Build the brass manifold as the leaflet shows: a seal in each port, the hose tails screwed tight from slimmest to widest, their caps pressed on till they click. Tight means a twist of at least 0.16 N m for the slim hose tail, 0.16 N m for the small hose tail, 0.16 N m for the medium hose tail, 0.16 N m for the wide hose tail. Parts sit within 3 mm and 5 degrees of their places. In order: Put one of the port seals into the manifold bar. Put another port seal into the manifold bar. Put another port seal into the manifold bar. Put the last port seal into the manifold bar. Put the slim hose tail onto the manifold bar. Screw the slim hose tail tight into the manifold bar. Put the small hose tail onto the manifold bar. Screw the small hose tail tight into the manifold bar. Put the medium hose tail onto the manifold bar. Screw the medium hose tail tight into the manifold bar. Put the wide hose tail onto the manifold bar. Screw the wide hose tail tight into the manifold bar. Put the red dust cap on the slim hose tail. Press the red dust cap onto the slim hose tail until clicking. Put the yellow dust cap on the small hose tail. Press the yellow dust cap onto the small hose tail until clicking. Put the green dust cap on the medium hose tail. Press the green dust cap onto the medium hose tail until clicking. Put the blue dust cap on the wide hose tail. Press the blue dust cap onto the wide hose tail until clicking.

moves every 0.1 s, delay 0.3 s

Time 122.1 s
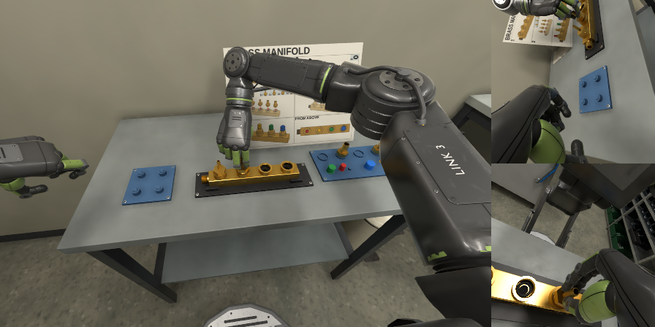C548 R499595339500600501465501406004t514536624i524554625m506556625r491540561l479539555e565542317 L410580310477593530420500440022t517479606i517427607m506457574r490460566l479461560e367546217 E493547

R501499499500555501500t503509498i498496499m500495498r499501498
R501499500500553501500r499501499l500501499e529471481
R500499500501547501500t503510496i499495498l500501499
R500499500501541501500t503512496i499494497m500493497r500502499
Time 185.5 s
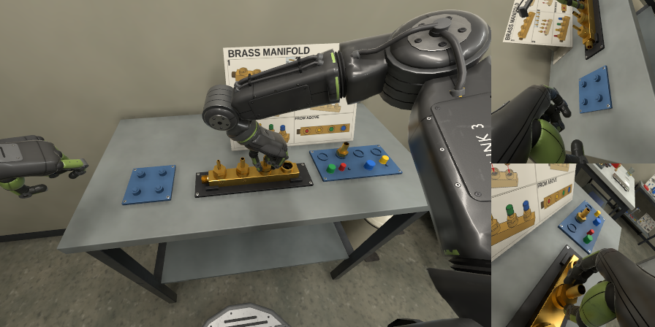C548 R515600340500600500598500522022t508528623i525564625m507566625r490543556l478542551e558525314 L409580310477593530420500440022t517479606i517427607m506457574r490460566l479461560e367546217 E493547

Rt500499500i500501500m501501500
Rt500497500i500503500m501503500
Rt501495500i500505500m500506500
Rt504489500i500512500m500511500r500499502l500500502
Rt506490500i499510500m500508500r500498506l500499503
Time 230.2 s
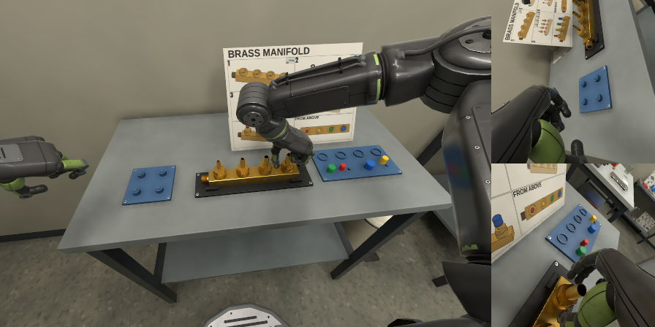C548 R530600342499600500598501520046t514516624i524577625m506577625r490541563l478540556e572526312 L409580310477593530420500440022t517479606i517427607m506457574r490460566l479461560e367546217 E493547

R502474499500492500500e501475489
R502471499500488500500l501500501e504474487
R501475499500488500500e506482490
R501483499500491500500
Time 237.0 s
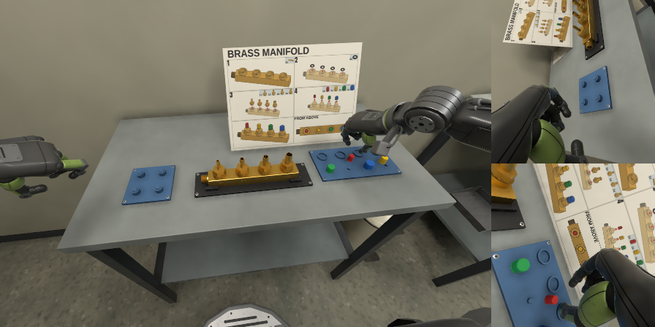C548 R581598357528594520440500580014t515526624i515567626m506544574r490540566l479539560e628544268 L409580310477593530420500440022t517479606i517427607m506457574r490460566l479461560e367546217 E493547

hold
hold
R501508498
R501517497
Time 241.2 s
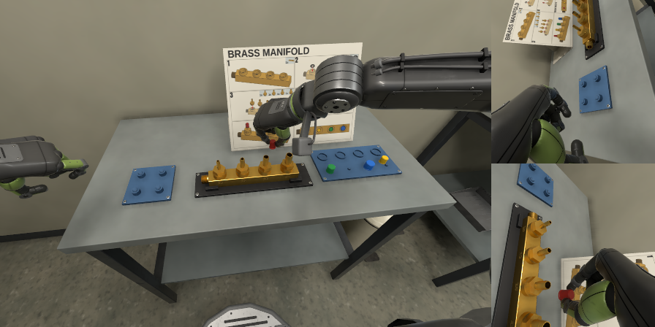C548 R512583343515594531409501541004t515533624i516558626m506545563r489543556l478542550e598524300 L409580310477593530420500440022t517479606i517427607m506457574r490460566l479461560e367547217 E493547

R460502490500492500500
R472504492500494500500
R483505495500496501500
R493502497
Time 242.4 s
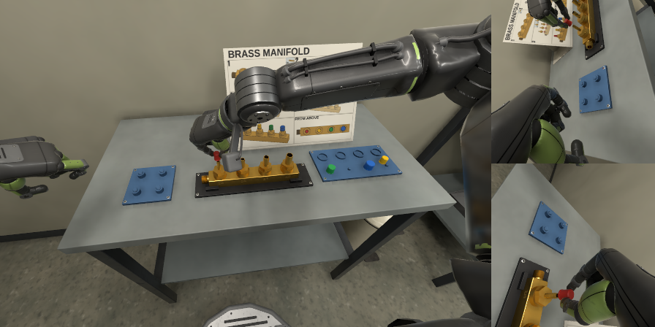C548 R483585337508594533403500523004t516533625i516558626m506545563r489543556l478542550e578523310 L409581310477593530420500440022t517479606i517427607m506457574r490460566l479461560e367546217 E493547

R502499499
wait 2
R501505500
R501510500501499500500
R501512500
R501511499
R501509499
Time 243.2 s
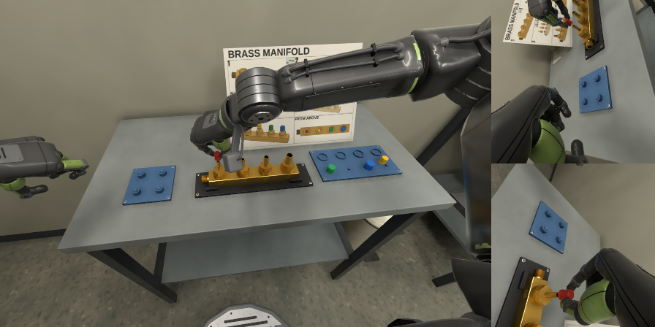C548 R484587337508594533403500523004t516533625i516558626m506545563r489543556l478542550e578524310 L409581310477593530420500440022t517479606i517427607m506457574r490460566l479461560e367546217 E493547

R501507499
hold
hold
hold
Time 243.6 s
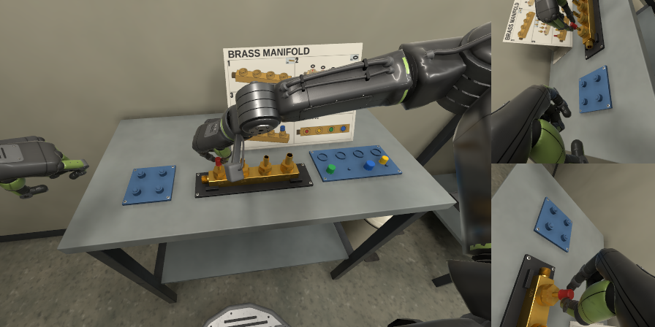C548 R484592337508594534403500523004t516533625i516558626m506545563r489543556l478542550e577527311 L409581310477593530420500440022t517479606i517427607m506457574r490460566l479461560e367546217 E493547

Rt500509497i501491497
Rt500503499i500497499
Rt500499500i500501500
Rt500497500i499503500
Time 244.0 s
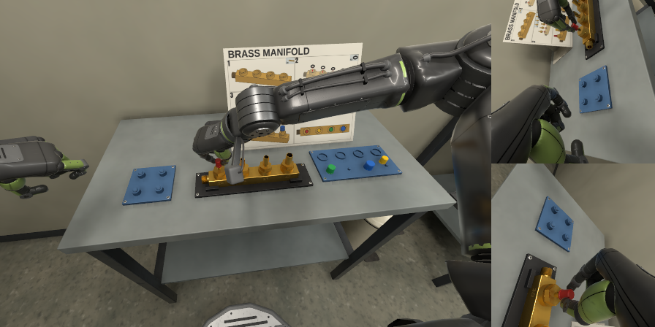C548 R484592337508594534403500523004t516533625i516558626m506545563r489543556l478542550e577527311 L409581310477593530420500440022t517479606i517427607m506457574r490460566l479461560e367546217 E493547

Rt500495500i499505500
Rt500494500i499508499m500498503r500500503l501498504
Rt500498500i500505499m500497505r500499503l500499503
Rt499500500m500500506r500498507l501498506
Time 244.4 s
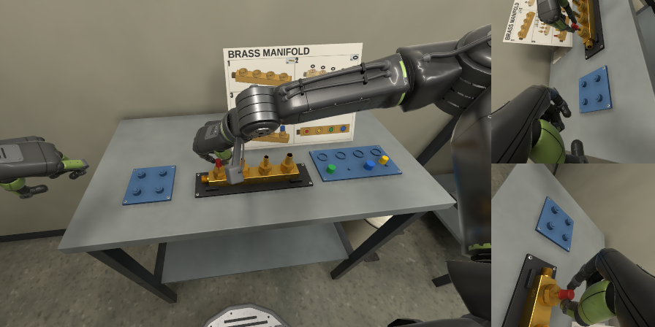C548 R484592337508594534403500523007t516531625i515560626m506545563r489543556l478542550e577527311 L409581310477593530420500440022t517479606i517427607m506457574r490460566l479461560e367546217 E493547

R501498499m500500504r500499503l500499503
R501493499i500499500r500500502
R501488499m500500502r500500502l500500502
R502486499m500500502e501490496
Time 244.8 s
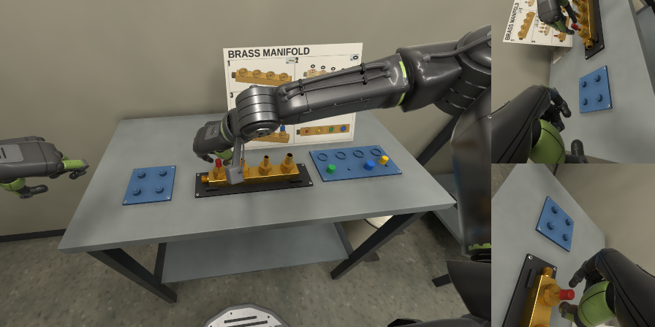C548 R484592337508594534403500523013t515527625i515566625m507543568r490541561l478540555e577527311 L409581310477593530420500440022t517479606i517427607m506457574r490460566l479461560e367546217 E493547

R505486498m500500502
R509490497m500500502r500500502l501500502
R512495496m500500502
R511501496m500500502r500500502
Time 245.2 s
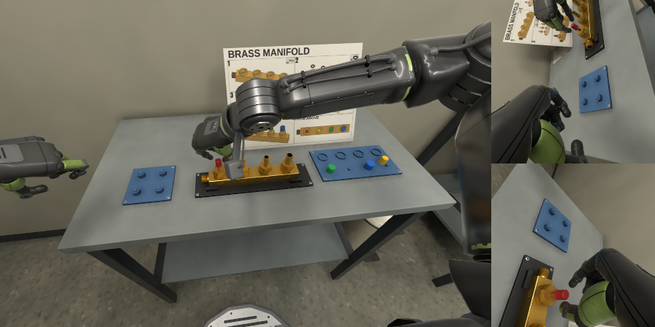C548 R484588337508594534403500523012t515528625i515566625m507543570r490541563l478539558e578524310 L409581310477593530420500440022t517479606i517427607m506457574r490460566l479461560e367546217 E493547

R508505497m500500502
R504507497
R502506499
R501506499
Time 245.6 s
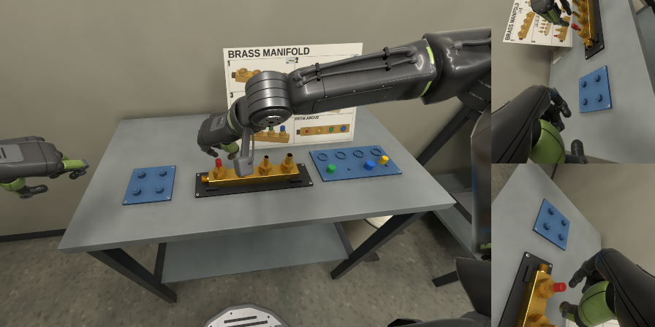C548 R488587336508594534403500523012t515528625i515566625m507543573r490541565l479539559e582524308 L409580310477593530420500440022t517479606i517427607m506457574r490460566l479461560e367546217 E493547

R502509499
R502511499i500501501
R503512499i500502501
R503512499
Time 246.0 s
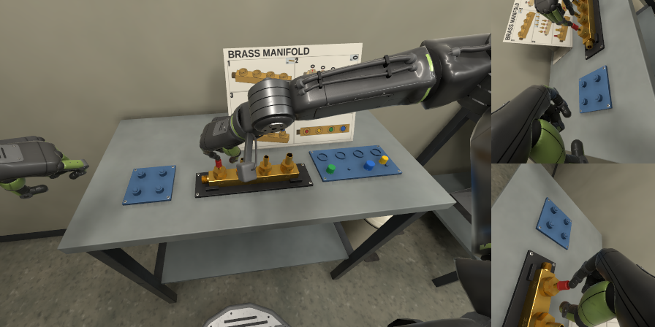C548 R488589336507594534403499523011t515528625i515564625m507543574r490541566l479539560e582525309 L409580310477593530420500440022t517479606i517427607m506457574r490460566l479461560e367546217 E493547

hold
Ri500504502
hold
R504511499t500497500i499509502
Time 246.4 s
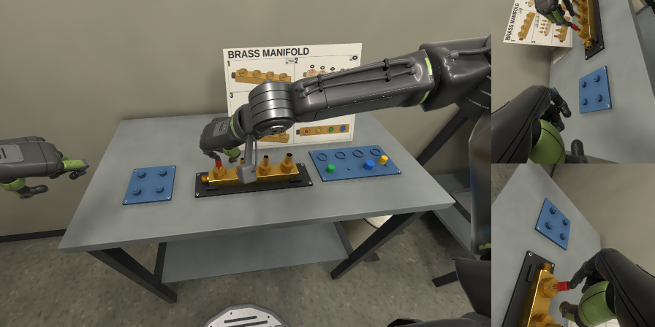C548 R488589336506593535403498522010t515528625i515563625m507543574r490541566l479539560e583526309 L409580310477593530420500440022t517479606i517427607m506457574r490460566l479461560e367546218 E493547

R505502500i500510502
R510492501498501497500i500510501
R526487505499502498500i500508501e521491487
R543486507500502500500i500500499e538496479
R554491507500502500500i500497499e546505475
R557495507500502500500i500496499e546510473
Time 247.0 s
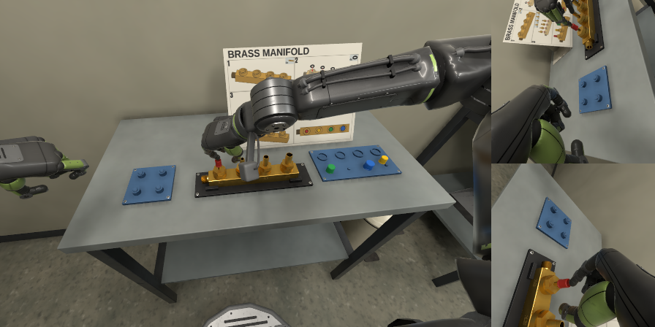C548 R491586336508594534403500523018t515525625i515573626m507543574r490541566l479539560e587524306 L409581310477593530420500440022t517479606i517427607m506457574r490460566l479461560e367546217 E493547

R556497508
R554498508500502499500
R555499509
R555499509500502500500i500499500
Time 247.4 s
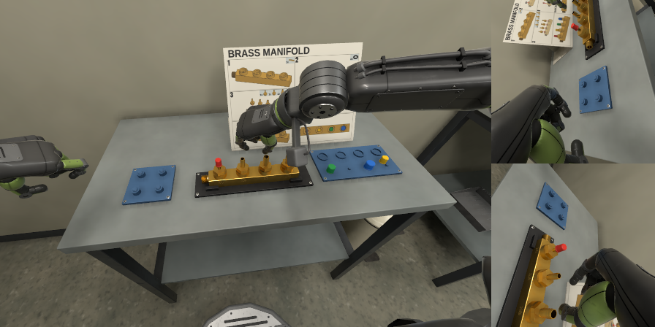C548 R513584340509594534404500526017t515525625i515570625m507543574r490541566l479539560e607528294 L409580310477593530420500440022t517479606i517427607m506457574r490460566l479461560e367546217 E493547

R555499509500502500500
R556499509e523516468
R555499509500502499500e519514470
R554499509e515515474
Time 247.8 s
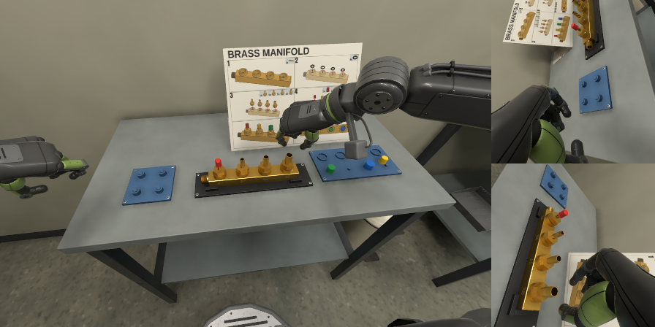C548 R537583343510594534404500529017t515525625i515569625m507543574r490541566l479539560e621537280 L409581310477593530420500440022t517479606i517427607m506457574r490460566l479461560e367546217 E493547

R555499509500502500500e513515475
R555500509
R555500509500501499500
R554500509500502499500
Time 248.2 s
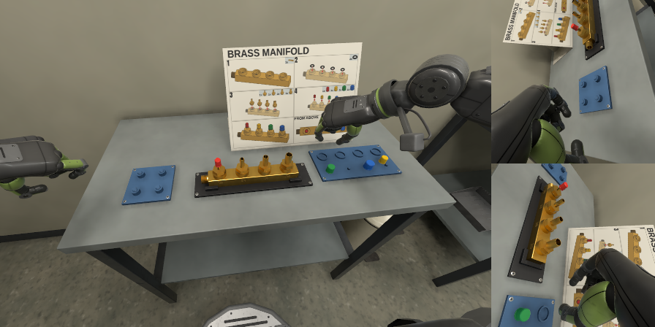C548 R561583347511594533405500531017t515525625i515569625m507543574r490541566l479539560e628543267 L409580310477593530420500440022t517479606i517427607m506457574r490460566l479461560e367546217 E493547

R555500509
R554501509500502499500
R552507509
R547515508500501500500
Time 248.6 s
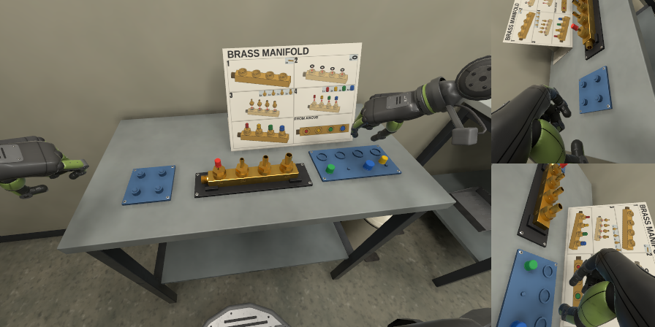C548 R585584351512594533406500534017t515525625i515569625m507543574r490541566l479539560e631548261 L409580310477593530420500440022t517479606i517427607m506457574r490460566l479461560e367546217 E493547

R529528505500501500500
R510537502
R501533500
R499521499
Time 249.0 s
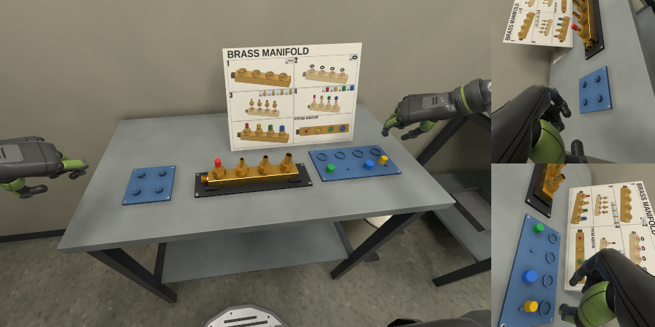C548 R606588354512594533407500535017t515525625i515569625m507543574r490541566l479539560e631549259 L409580310477593530420500440022t517479606i517427607m506457574r490460566l479461560e367546217 E493547

R499510499
hold
R499499500
hold
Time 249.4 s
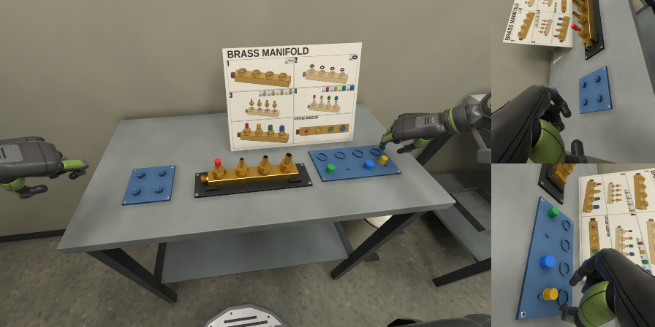C548 R607601354513594533407500536017t515525625i515569625m507543574r490541566l479539560e631551259 L409580310477593530420499440022t517479606i517427607m506457574r490460566l479461560e367546217 E493547

hold
hold
R499499500
R498499500
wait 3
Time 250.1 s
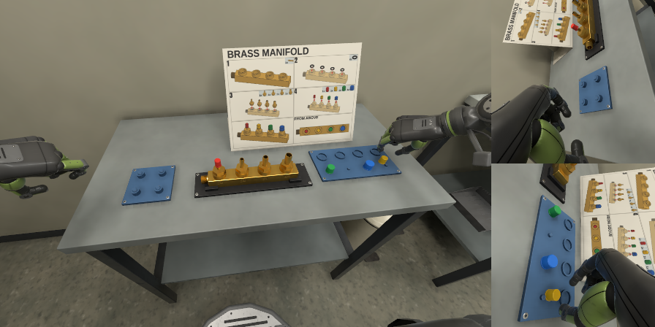C548 R607601355513594533407500536017t515525625i515569625m507543574r490541566l479539560e631551259 L409580310477593530420499440022t517479606i517427607m506457574r490460566l479461560e367546217 E493547

R500509500500501500500
R500517501
R500519501
R500515500
R500508499
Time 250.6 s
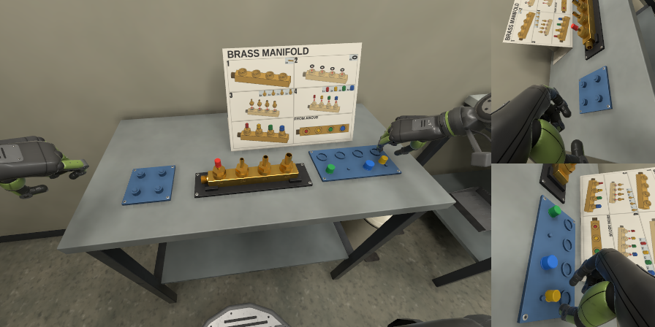C548 R607604355513594533407500537017t515525625i515569625m507543574r490541566l479539560e631551260 L409580310477593530420500440022t517479606i517427607m506457574r490460566l479461560e367546217 E493547

hold
hold
Rt500505500i500495500
hold
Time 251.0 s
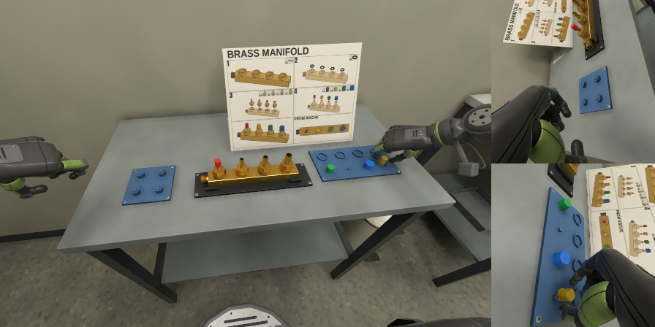C548 R607610355513594533407500537017t515525625i515569625m507543574r490541566l479539560e631551260 L409580310477593530420499440022t517479606i517427607m506457574r490460566l479461560e367546217 E493547

Rt500505500i500495500
Rt500505500i500495500
Rt500505500i500495500
Rt500505500i500494500
Rt500502499i500497499
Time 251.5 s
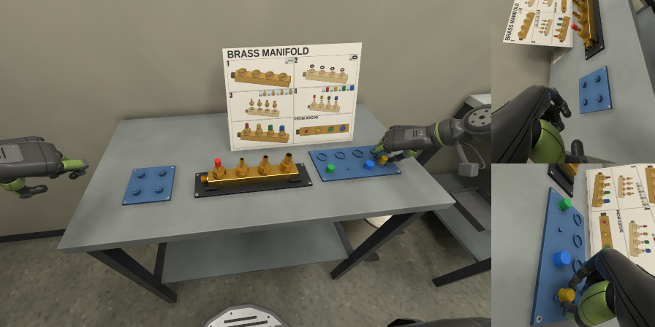C548 R607609355513594533407500537009t515530625i515564626m507543574r490541566l479539560e631551260 L409580310477593530420499440022t517479606i517427607m506457574r490460566l479461560e367546217 E493547

Rt501507497i501493497m500500499r500500499l500500499
Rt501511496i502489496m500500497r500500497l500500497
Rt501512496l501500497
R500498500t501511497m500500497r500500497
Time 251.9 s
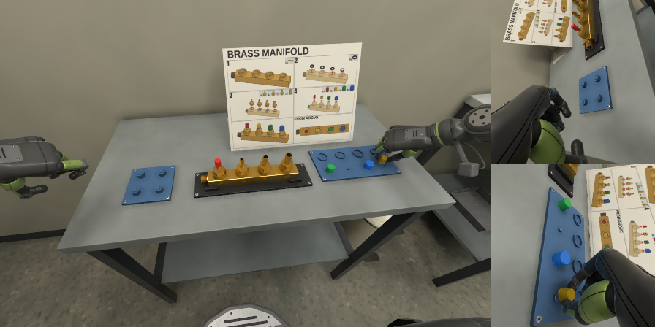C548 R607609355513594533407500537006t515531625i515561626m507543574r490541566l479539560e631551260 L409580310477593530420500440022t517479606i517427607m506457574r490460566l479461560e367546217 E493547

R500492500m500500497r500500497l501501498
R499482500i502489496m500500497l501500498
R499470499500499500500m500500497r500500497l500500498
R498460499m500500497l500500498
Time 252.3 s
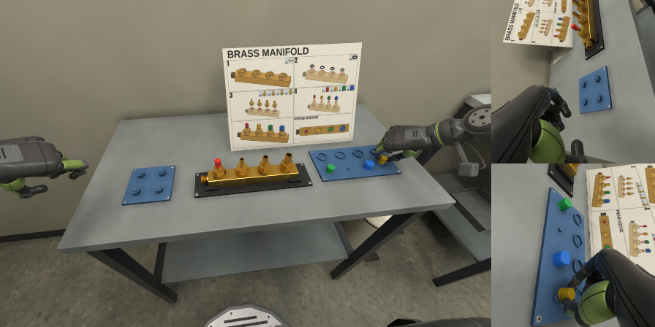C548 R607609355513594533407500537004t515533624i516561625m507543570r490541562l479539557e631551260 L409580310477593530420499440022t517479606i517427607m506457574r490460566l479461560e367546217 E493547

R490454498500499500500m500500497r500501497l500500498
R479455496
R465466494500499499500m500500497r500501498l500501498
R454479492500498500500
